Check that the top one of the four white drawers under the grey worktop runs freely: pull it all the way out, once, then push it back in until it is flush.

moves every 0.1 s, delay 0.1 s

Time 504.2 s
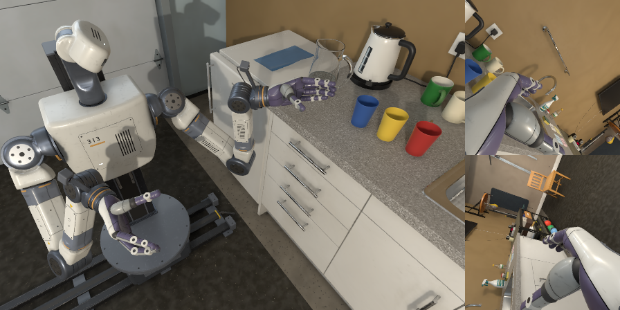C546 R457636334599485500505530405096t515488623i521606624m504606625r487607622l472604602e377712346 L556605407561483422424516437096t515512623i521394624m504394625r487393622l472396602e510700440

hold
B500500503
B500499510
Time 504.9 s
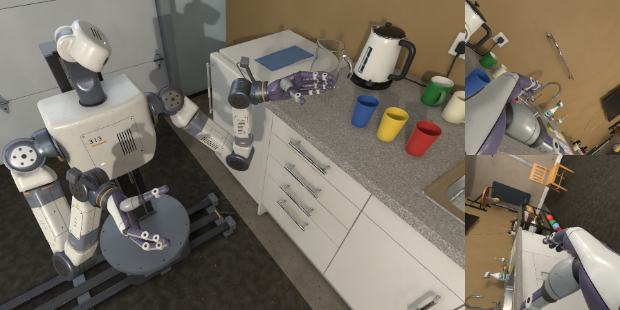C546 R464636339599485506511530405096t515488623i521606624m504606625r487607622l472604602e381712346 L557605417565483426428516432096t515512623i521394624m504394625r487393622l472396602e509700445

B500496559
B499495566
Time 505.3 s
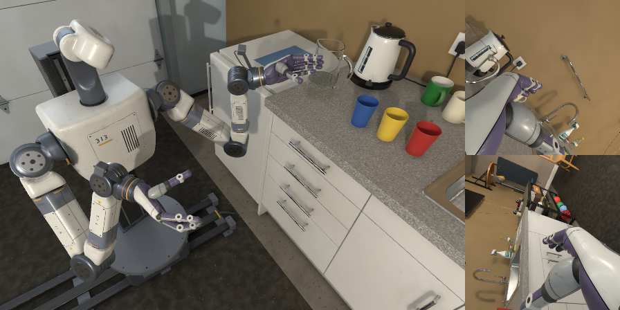C546 R478636352596485523527530408096t515488623i521606624m504606625r487607622l472604602e395712345 L557605446577483439441516421096t515512623i521394624m504394625r487393622l472396602e505700464

B499495581
B498494585
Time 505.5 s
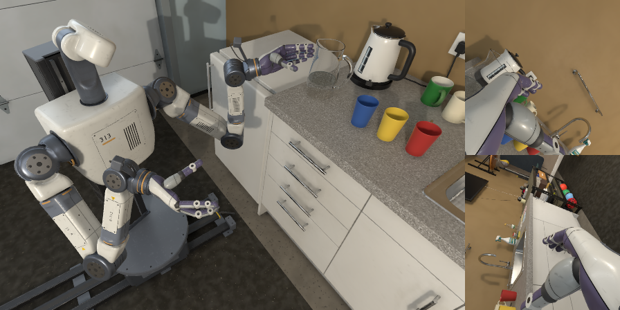C546 R487636362593485534537530412096t515488623i521606624m504606625r487607622l472604602e404712345 L554605464583483447450516415096t515512623i521394624m504394625r487393622l472396602e501700476

B498494585
B497494586
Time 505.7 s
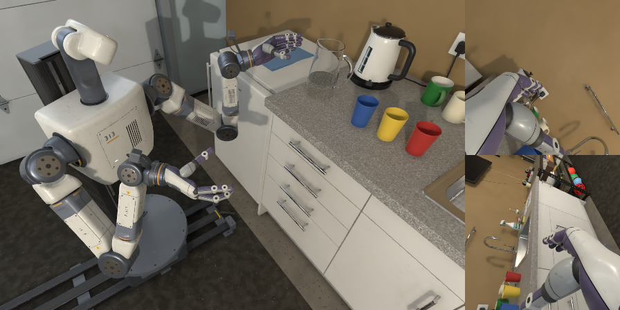C546 R494636374588485545547530417096t515488623i521606624m504606625r487607622l472604602e414712348 L549605483589483458460516410096t515512623i521394624m504394625r487393622l472396602e495700488

B497495584
B497495582
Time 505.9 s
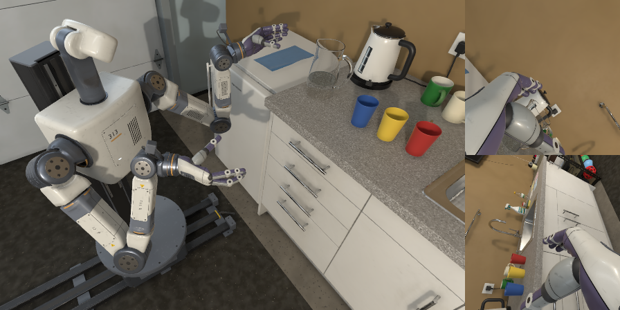C546 R500636387582484555557530424096t515488623i521606624m504606625r487607622l472604602e424712351 L541605502594483469472516405096t515512623i521394624m504394625r487393622l472396602e487700501

B497496577
B497497573
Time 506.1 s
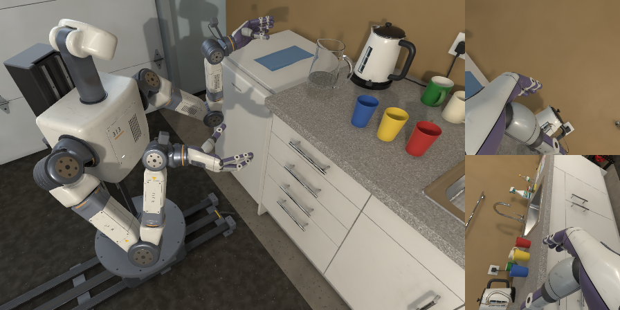C546 R504636400575485564566530431096t515488623i521606624m504606625r487607622l472604602e433712355 L531605519596483480483516403096t515512623i521394624m504394625r487393622l472396602e478700512

B497497567
B497497561
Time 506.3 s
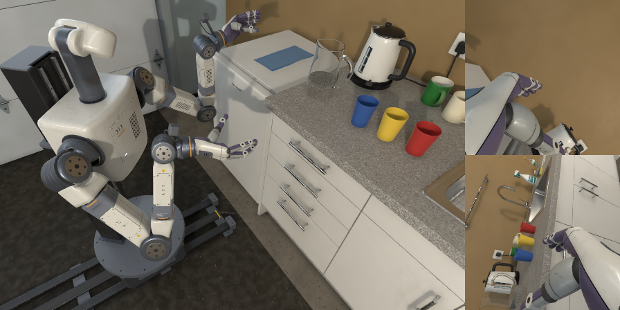C546 R506636413568484572572530438096t515488623i521606624m504606625r487607622l472604602e440712361 L521605534598483490493516402096t515512623i521394624m504394625r487393622l472396602e468700521

B497497552
B498498542
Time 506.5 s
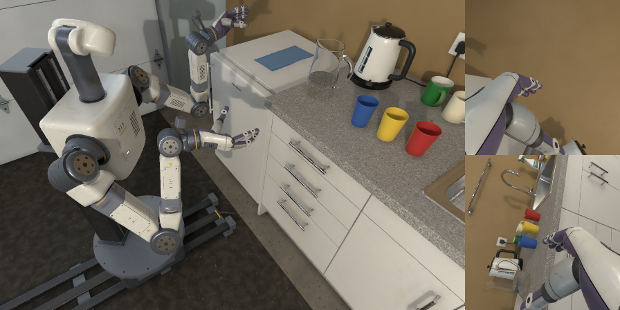C546 R507636423562485577577530444096t515488623i521606624m504606625r487607622l472604602e446712366 L511605545598483499501516401096t515512623i521394624m504394625r487393622l472396602e459700528

B499499532
B499500523
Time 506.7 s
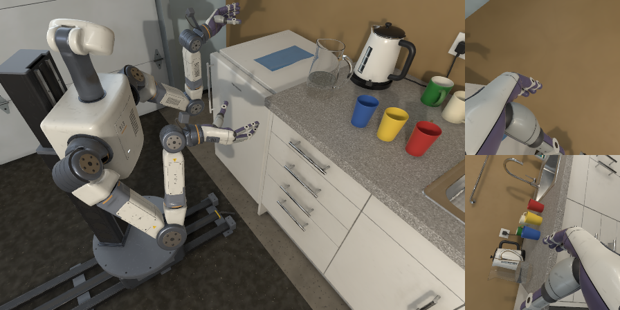C546 R507636429557484581580530449096t515488623i521606624m504606625r487607622l472604602e450712370 L505605551598483504507516402096t515512623i521394624m504394625r487393622l472396602e453700532

B499500513
hold
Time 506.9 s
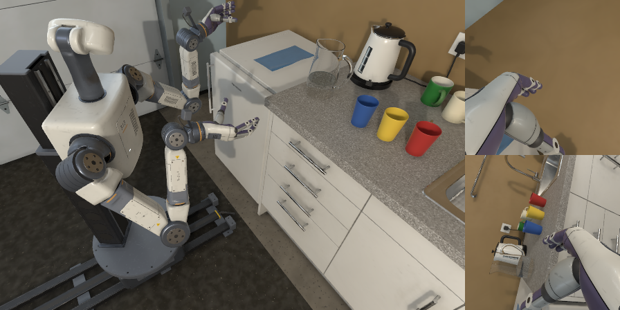C546 R507636433555485582582530451096t515488623i521606624m504606625r487607622l472604602e452712372 L501605555598483507510516402096t515512623i521394624m504394625r487393622l472396602e449700535

hold
hold
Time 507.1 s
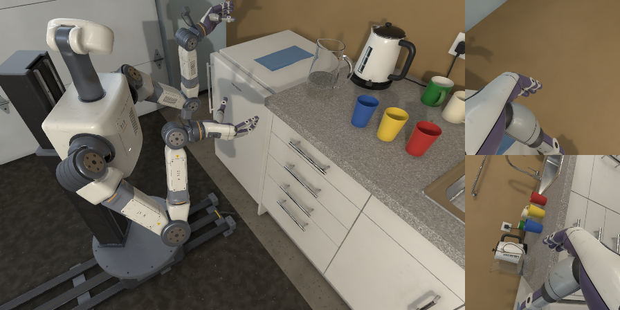C546 R507636433554485582582530451096t515488623i521606624m504606625r487607622l472604602e453712373 L500605555598483508510516402096t515512623i521394624m504394625r487393622l472396602e448700535

hold
hold
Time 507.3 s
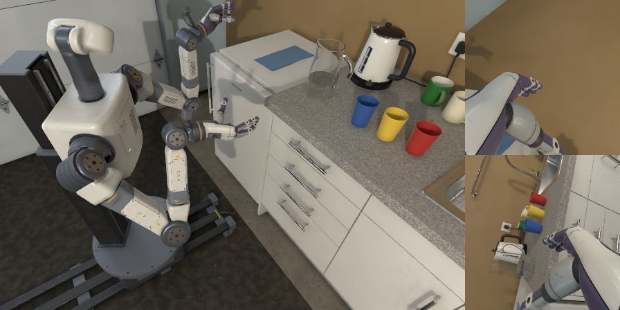C546 R507636433554485582582530451096t515488623i521606624m504606625r487607622l472604602e453712373 L501605555598483508510516402096t515512623i521394624m504394625r487393622l472396602e448700535

hold
hold
R504504497497500498500t500511501i500489501m500488500r500488500l500491504e501497484
